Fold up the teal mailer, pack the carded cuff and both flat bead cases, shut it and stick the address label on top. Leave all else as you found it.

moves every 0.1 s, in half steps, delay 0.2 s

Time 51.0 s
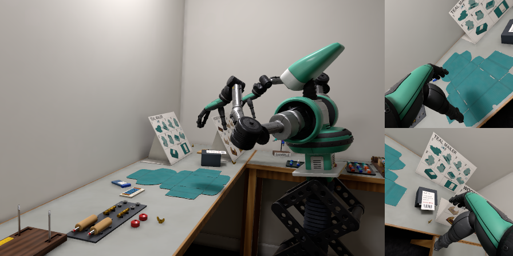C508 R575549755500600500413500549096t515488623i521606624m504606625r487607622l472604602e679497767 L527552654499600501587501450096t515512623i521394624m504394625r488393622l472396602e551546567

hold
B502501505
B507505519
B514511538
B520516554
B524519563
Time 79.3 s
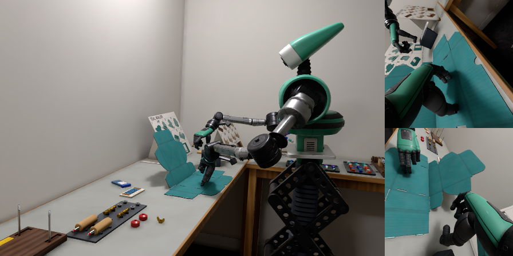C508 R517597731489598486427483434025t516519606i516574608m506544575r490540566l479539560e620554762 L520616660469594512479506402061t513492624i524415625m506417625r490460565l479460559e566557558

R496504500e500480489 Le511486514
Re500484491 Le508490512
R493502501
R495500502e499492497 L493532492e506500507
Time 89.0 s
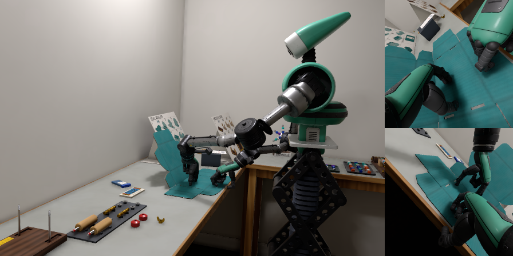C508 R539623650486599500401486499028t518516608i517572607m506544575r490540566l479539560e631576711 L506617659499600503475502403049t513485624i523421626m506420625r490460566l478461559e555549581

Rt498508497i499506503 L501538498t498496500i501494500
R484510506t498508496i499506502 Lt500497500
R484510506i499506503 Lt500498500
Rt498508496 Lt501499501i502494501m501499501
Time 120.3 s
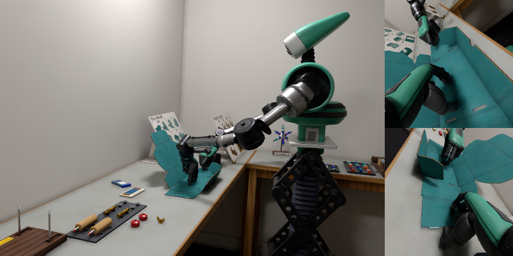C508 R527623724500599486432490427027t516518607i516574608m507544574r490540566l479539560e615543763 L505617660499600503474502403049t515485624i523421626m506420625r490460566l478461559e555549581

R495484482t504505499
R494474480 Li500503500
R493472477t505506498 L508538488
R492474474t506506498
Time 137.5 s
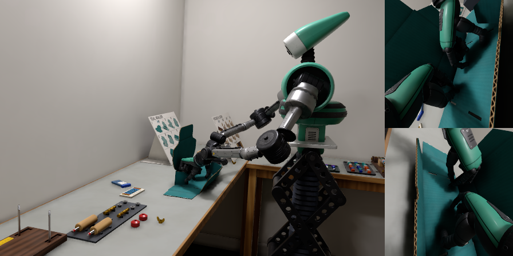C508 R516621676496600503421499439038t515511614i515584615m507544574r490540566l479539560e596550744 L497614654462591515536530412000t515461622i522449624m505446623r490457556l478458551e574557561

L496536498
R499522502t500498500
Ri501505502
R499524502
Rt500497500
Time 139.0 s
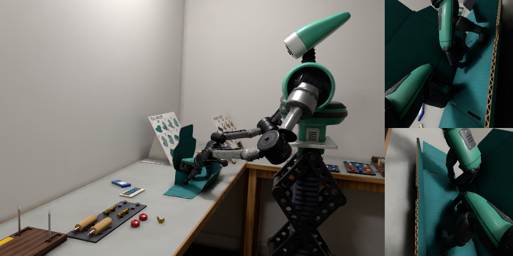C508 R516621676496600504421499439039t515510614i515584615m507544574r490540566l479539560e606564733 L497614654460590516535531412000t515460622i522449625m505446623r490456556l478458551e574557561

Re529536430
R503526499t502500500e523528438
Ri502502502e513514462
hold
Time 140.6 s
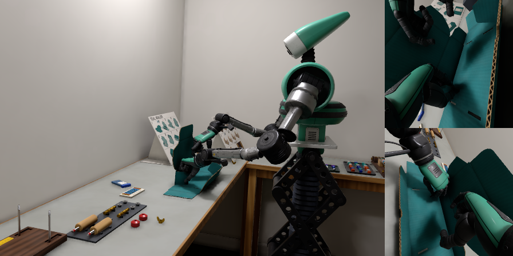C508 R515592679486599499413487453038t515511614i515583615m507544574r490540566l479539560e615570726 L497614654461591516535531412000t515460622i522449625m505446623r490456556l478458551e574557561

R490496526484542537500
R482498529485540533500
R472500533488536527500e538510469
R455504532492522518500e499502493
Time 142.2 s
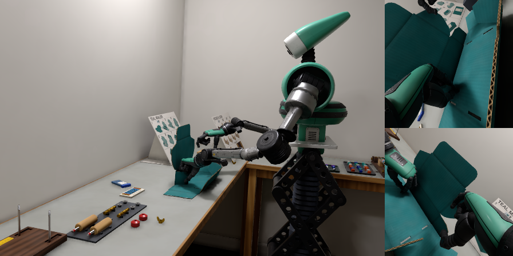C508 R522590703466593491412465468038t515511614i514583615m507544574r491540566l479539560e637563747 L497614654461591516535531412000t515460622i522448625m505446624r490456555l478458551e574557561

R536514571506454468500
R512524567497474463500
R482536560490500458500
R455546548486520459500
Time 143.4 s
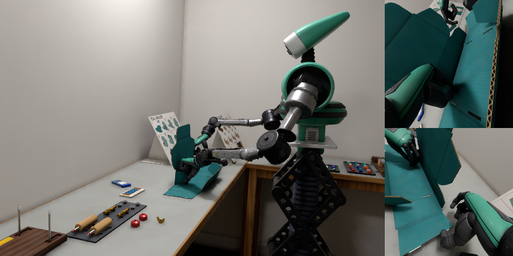C508 R516606724514596477409503459038t515511614i515583615m507544574r491540566l479539560e612553753 L497614654461591516535531412000t515460622i522448625m505446624r490456556l478458551e574557561

hold
R483508494
R464518486498500504500
R462526477499498506500
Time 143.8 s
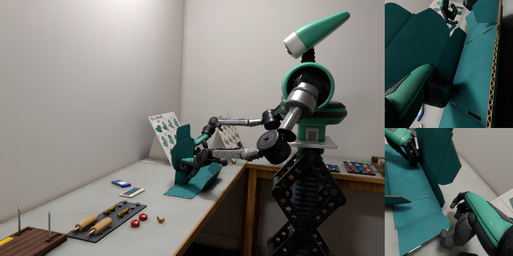C508 R515607724513597478409503459038t515511614i515583615m507544574r491540566l479539560e612553753 L497614654461591516535531412000t515460622i522448625m505446624r490456556l478458551e574557561

R482526468503494508500
R511518465510486513500
R535512470519474522500
R545510468521474527500
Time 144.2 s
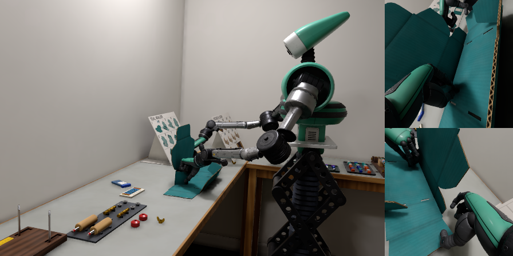C508 R512611718508598480411498454038t515511614i515583615m507544574r491540566l479539560e610555750 L497614654461591516535531412000t515460622i522448625m505446624r490456555l478458551e574557561

R539514456517486530500
R529514445512492532500
R516512439511488534500
R499508438517482532500
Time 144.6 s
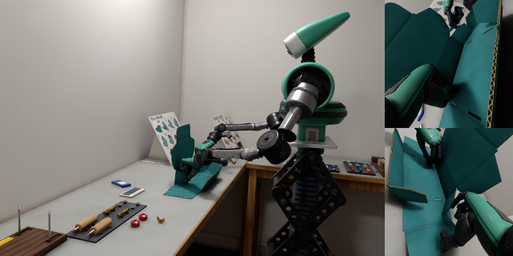C508 R520612710488599493419486443038t515511614i515583615m507544574r491540566l479539560e623557752 L497614654461591516535531412000t515460622i522448625m505446624r490456555l478458551e574557561

R484504434525476528500
R467506433528476526500i500507501
R453506439526478525500i500512501
R449508457522486523500i500513501
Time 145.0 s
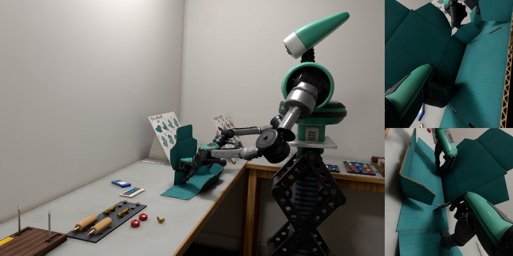C508 R518612700466594504431478431034t515511614i515575614m507544574r491540566l479539560e625560749 L496614654460591515536530412000t514459622i523446626m505447623r490456555l478458551e574557562

R452506476515496524500i500510500
R465506491510504517500i500506500l499500500 L507534499498500490500
R481504498505504509500i500503500 L507532499498500486500
R497500503499500497500t501505493i500493493 L505530498497500483500
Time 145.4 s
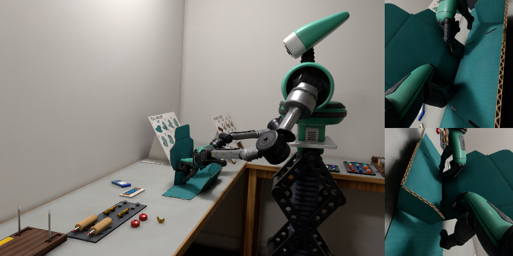C508 R509613694451586513438476425040t515511614i515588615m507544574r491540566l479539559e621565742 L496614654460591515536530412000t514459622i523445626m505446623r490456555l478458551e574557562

R512500508497494488500i500492493 L505530498495502482500
R528500517490498478500i500492494l501500500 L503528499496502480500
R542500530483508470500t500503497i500494498 L503528499496500480500
R546502545475516467500t500502500i500497500 L503528499497500483500
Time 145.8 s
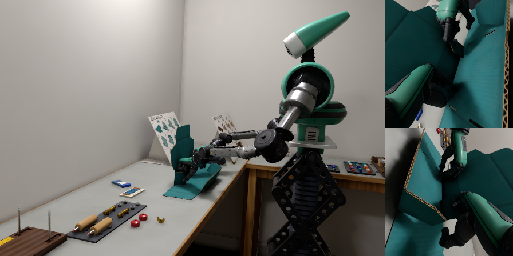C508 R512612695456589510438478425031t516516608i516579608m507544574r491540566l478539560e621562745 L496614654466593513537526411000t513459622i523445626m505447623r490456554l478458550e571555562

R536500558471520467500t500508498i501493498m500500498r500501498l500500498
R525496566472516470500t501513497i502488496m500500497r500500497l500500497
R519486570478506475500t500501500i500499500m500500501r500500501l500500501
R519476565484492482500t500495501i499505502l500500502 L505530498501500494500
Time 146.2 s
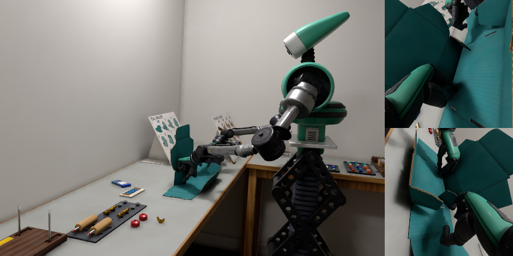C508 R521612705477597496425480437018t516524605i517570606m507544572r491540564l479539558e626557753 L496614654469594512538524411000t514459622i523445626m505447623r490457554l478458550e570554563

R524470554488482488500i499506502 L508530497502500496500
R526480549490480493500 L508532497503500499500
R519498550495484498500 L510532498502502501500
R509516548 L512534499504502502500
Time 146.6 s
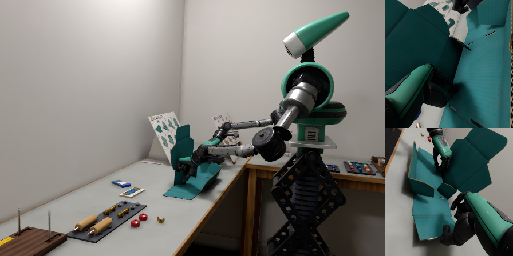C508 R527607717487598486429481432025t516520606i516574607m507544574r491540566l479539560e628550761 L496614654466593513538526411000t514459622i523446626m505447623r490456555l478458551e571555562

R501526542 L512536499504502502500
R499524528503500499500 L512536499502500501500
hold
R497504503
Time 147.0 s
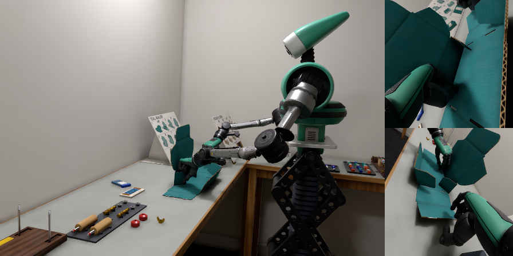C508 R529611725488598485432481429025t516519606i516574607m507544574r491540566l479539560e629549761 L496614654461591515536530412000t514459622i523446626m505447623r490456556l478458551e573556561

hold
hold
L509534500500500489500
L505532498502500481500
L502532496503500477500
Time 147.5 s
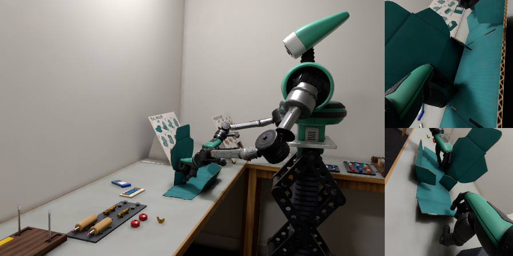C508 R529611726488598486432481429025t516519606i516574607m507544574r491540566l479539560e629549761 L496614654462591516536531412000t514459622i523446626m505447623r490456556l478458551e573556561

L499532493503498477500
L496532489504498476500
L494532489504498476500
L494534489503498479500
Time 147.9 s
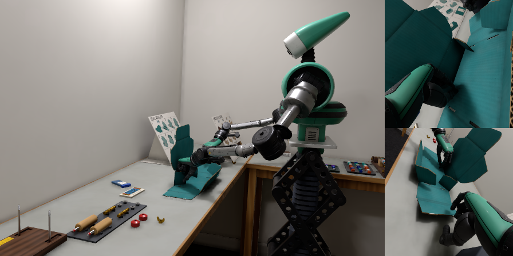C508 R529611726487598486432481429025t516519606i516574607m507544574r491540566l479539560e629549761 L496614655471594518539529413000t513460623i523446626m505447623r490456555l478458550e569553561

Lt504484494i499510496m500505498
L501538487501500487500
hold
hold
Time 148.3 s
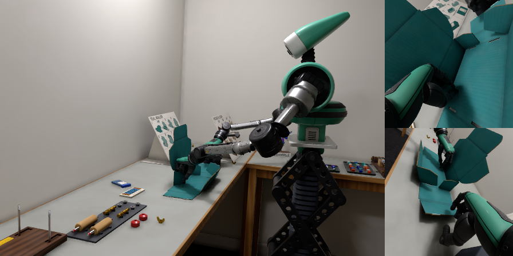C508 R529611726487598486432481429025t516519606i516574607m507544574r491540566l479539560e629549761 L495613655475595519541528413000t513461623i524447625m505448623r490456555l478458550e567551562

hold
hold
L503540488504500495500
R493504497 L506542487506500501500
R484516491498498499500 L506542487505498502500
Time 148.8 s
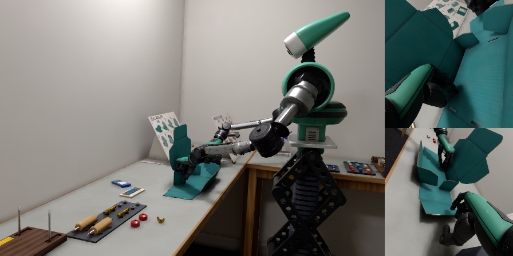C508 R529611726487598486432481429025t516519606i516574607m507544574r491540566l479539560e629549761 L495613655475595519540528413000t513461623i524447625m505448623r490456555l478458550e567552561

R476530485497494501500 L506542487505498502500
R479544484492496507500 L507542490506500505500
R486548487486498511500 L509544491505500504500
R490534478484500512500 L510542491503500499500
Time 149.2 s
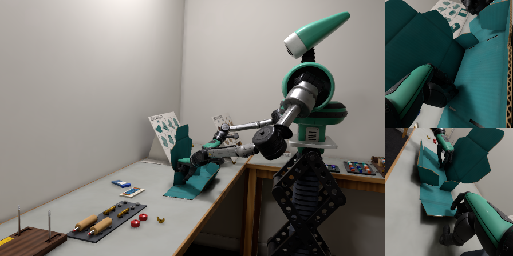C508 R527614724487598484434479428025t516519606i516574607m507544574r491540566l479539560e626553757 L495614654466591522538535414000t514461623i524447625m505448623r490455557l478458551e571554560

R486510467482498512500 L510542493502500495500
R486486463482498507500
R485466465483496503500
R485454469488496501500
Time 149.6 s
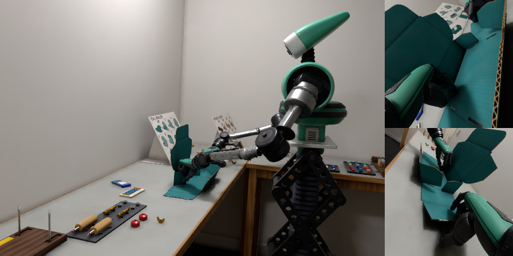C508 R525619718479594472437465431025t516519606i516574607m507544574r491540566l479539560e626558752 L495614654462589525536539415000t515460623i524447625m505447624r490455558l478458551e572554560

R483450468
R482452468501496498500
R480454462
R477458459502496496500
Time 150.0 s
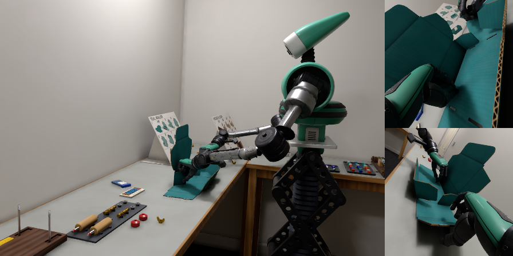C508 R523609712478591465439459432025t516519607i516574607m507544574r491540566l479539560e625557753 L495614654462589525536539415000t515460623i524447625m505447624r490455558l478458551e572554560

R477462454504494495500 Lr500501499
R474466451504494495500t500501499
R475474447504494495500
R474480445504494495500t501501499
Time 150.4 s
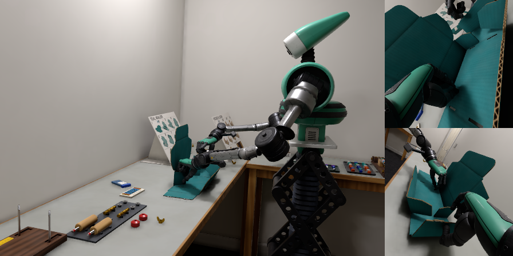C508 R519601704481592467441462429026t516519607i516574607m507544574r491540566l479539560e620556753 L495614654462589525536539415000t515460623i524447625m505447624r490455558l478458551e572554560

R473482448503494497500
R476486456t500500501
R484488471501496498500
R501488512
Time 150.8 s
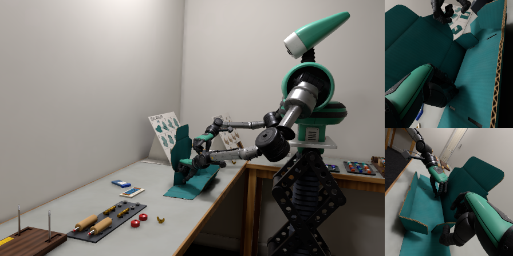C508 R515596693485594468443465425025t517520606i516574607m507544574r491540566l479539560e613556750 L495614654462589525536539415000t515460623i524447625m505447624r490455558l478458551e573554560

R517486551
R532490586497502501500e548476545
R538492600497502503500
R539496605495504502500
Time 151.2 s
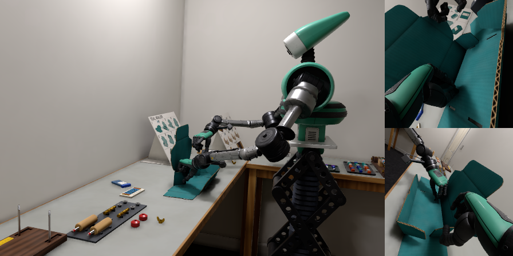C508 R517593697485594468444466425025t516519607i516574607m507544574r491540566l479539560e617553755 L495614654462589525536539415000t515460623i524447625m505447624r490455558l478458551e573555560

R536498595495504502500
R528502574496504500500
R518504552497502501500
R506504527
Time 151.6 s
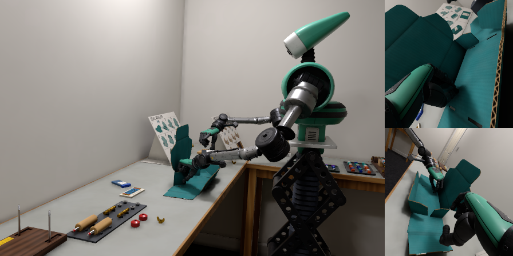C508 R526591717482592466443462427025t516519607i516574607m507544574r491540566l479539560e629549761 L495614654462589525536539415000t515460623i524447625m505447624r490455558l478458551e573554560

hold
hold
hold
hold
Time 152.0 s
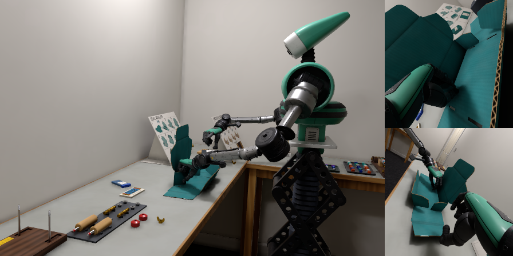C508 R528591722481592465443461428025t516519607i516574607m507544574r491540566l479539560e631548762 L495614654462589525536539415000t515460623i524447625m505447624r490455558l478458551e573555560

hold
R492504499
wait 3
Rt500500501i500501503m500499501
Rt501495508i500508511m499500512
Rt503485515i501519516m498513533
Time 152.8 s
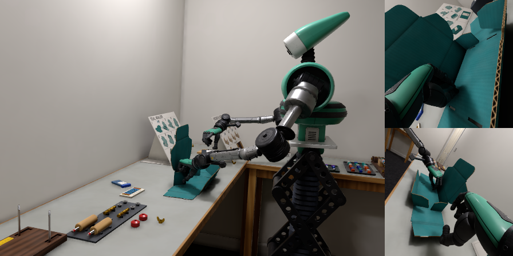C508 R528592722481592465443461428025t516519607i516575608m507544574r491540566l479539560e630548762 L495614654462589525536539415000t515460623i524447625m505447624r490455558l478458551e573555560

Rt498475514i505526512m499544546
Rt498475507i506517505m501557535
Ri506506501m502546514
Rt499494499i503504499m501523501
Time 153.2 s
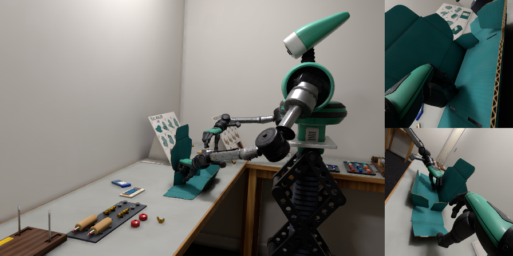C508 R528592722481592465443461428083t516494624i520602625m505583624r491540566l479539560e630548762 L495614654462589525536539415000t515460623i524447625m505447624r490455558l478458551e573555560

hold
Rm500503500
Rt500499500
hold
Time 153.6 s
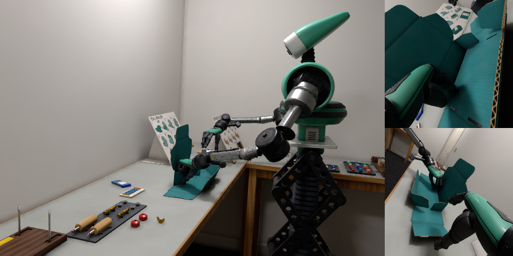C508 R528592722481592465443461428096t515488623i523606624m506606625r491540566l479539560e630548762 L495614654462589525536539415000t515460623i524447625m505447624r490455558l478458551e573555560

hold
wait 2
Ri499500500m500493500
Ri496500500m499470495
Ri494500500m499447475
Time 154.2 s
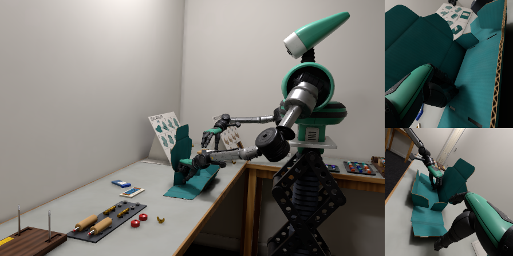C508 R528592722481592465443461428096t515488623i523606624m506605625r491540566l479539560e630548762 L495614654462589525536539415000t515460623i524447625m505447624r490455558l478458551e573555560

Ri494500500m500450459
Ri498499500m500472460
Ri498499500m501493477
Ri498500500m501498492
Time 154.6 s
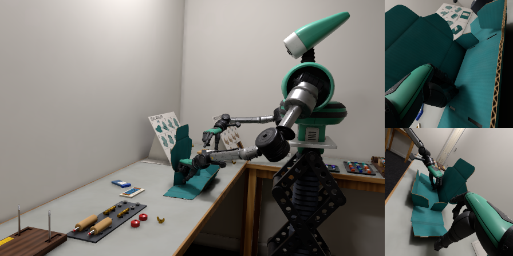C508 R528592722481592465443461428073t515488623i517606624m505545586r491540566l479539560e630548762 L495614654462589525536539415000t515460623i524447625m505447624r490455558l478458551e573555560

Rm500499495
hold
R494504499t500503501i500497501
R492514499503502497500t500508502i500492502
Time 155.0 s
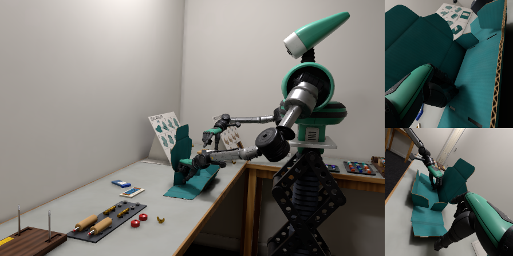C508 R528592722481592465443461428072t515488623i515606624m506544575r491540566l479539560e630548762 L495614654462589525536539415000t515460623i524447625m505447624r490455558l478458551e573555560

R491524500506502496500t500511501i500489501
R489530500506504496500t500511500i500487499
R489534500508504497500t500509498i500489493
R489534500509504495500t500509493i500488486
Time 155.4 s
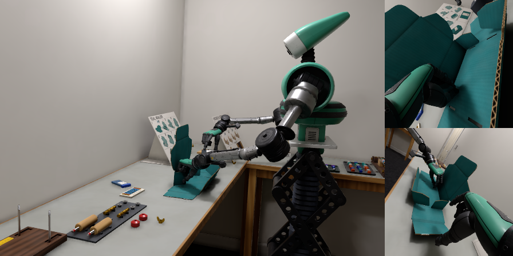C508 R527595722482593468441464428054t515499625i515592625m506543574r491540566l479539560e630549761 L495614654462589525536539415000t515460623i524447625m505447624r490455558l478458551e573555560

R488534501509502495500t500512485i501489485
R489534500508502497500t500510485i501491490
R489532500508502497500t501509489i501497496
R491532500508504497500t500504496i500498499
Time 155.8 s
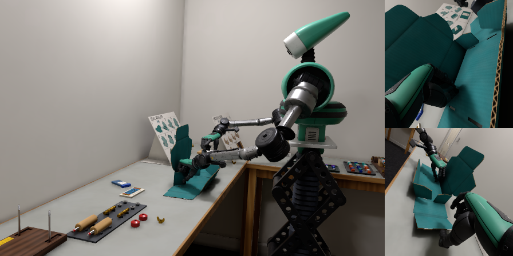C508 R526602723483595474439469427031t516514611i516577609m506543574r491540566l479539560e628550760 L495614654462589525536539415000t515460623i524447625m505447624r490455558l478458551e573555560

R488532501508504497500t500503499
R489534500509502495500t500502499i500498499r500500499 L506540496497500488500
R489534500509502495500t500505499i500496499m500500497r500500497l500500498 L504538495497500483500
R491534500t500501500i500500501m501500500r499500500l501500500 L502536495496500480500
